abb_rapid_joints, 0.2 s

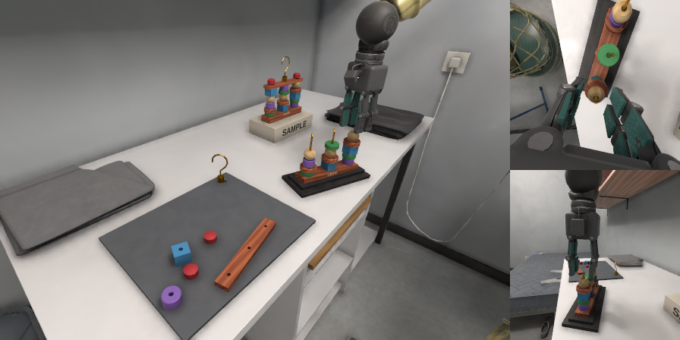R joints 148 50 20 129 -72 -56 -4, 559 -319 941, -1 1 -100, 82 -57 -1, 42. Torso joints 612. Camera 457 412 1204, 41 -75 -52, -87 -49 1
MoveAbsJ [148.0,50.1,19.6,128.7,-71.9,-56.0,-4.5], vmax, fine, tool0;
g_MoveTo 42.1;
Set_torso [611.6];

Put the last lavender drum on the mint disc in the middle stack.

MoveAbsJ [147.8,46.7,23.6,128.9,-68.2,-56.7,-2.3], vmax, fine, tool0;
